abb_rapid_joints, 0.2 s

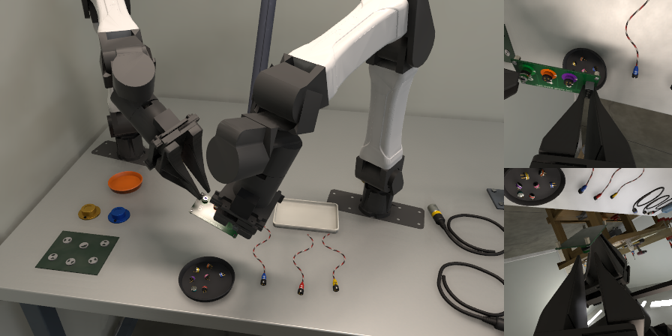R joints 42 -3 116 16 64 -3, 314 25 152, 23 79 -56, -88 42 23, 16. L joints 26 7 100 58 74 28, 323 96 117, 10 -35 -93, 2 94 -35, 8. Camera 798 284 563, -78 -28 -56, -34 94 1
T_ROB_R: MoveAbsJ [41.8,-2.9,115.6,16.1,64.0,-3.2], vmax, fine, tool0;
T_ROB_R: g_MoveTo 16.1;
T_ROB_L: MoveAbsJ [26.2,7.3,100.0,58.2,74.1,28.3], vmax, fine, tool0;
T_ROB_L: g_MoveTo 7.8;

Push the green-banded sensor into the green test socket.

T_ROB_R: MoveAbsJ [37.3,-5.3,113.5,23.0,64.5,-3.6], vmax, fine, tool0;
T_ROB_L: MoveAbsJ [26.2,7.3,100.0,58.2,74.1,28.1], vmax, fine, tool0;
T_ROB_L: g_MoveTo 0.0;
